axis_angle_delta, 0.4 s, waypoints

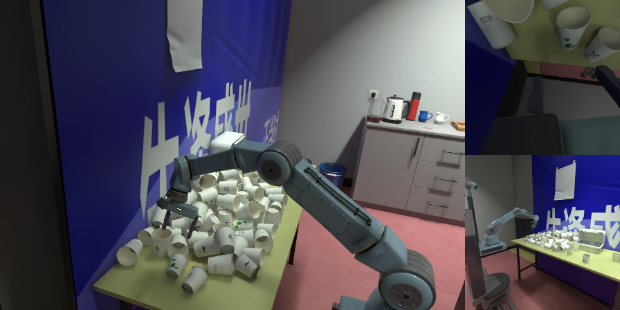R 734 -53 163, 16 37 -91, -96 -17 -24, 72. Base. Camera 270 755 743, 29 -90 -34, -94 -33 6

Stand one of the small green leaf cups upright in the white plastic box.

position: -0.5 -2.3 -8.3; rotation: -0.02 0.06 -1.00 1.3
